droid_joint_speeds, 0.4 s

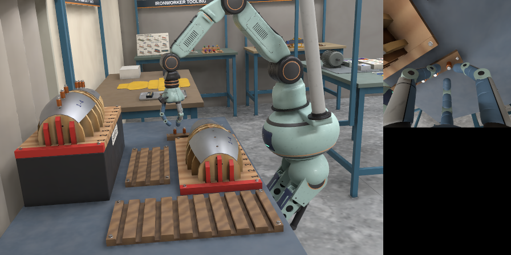R joints -9 25 103 0 45 71, 466 83 75, -2 2 -100, 47 -88 -3, 30, tips 0 -23 146, 20 11 147, -20 11 147. Torso joints 262. Base. Camera 505 1695 517, -6 -96 -28, -100 8 -5

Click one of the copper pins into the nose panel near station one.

[-0.01, 0.03, -0.04, -0.06, 0.01, 0.00, 0.79, 0.000, 0.000, 0.000, 0.000, 0.000, 0.000, 0.000, 0.000, 0.000, 0.000, 0.000, 0.000, 0.000]
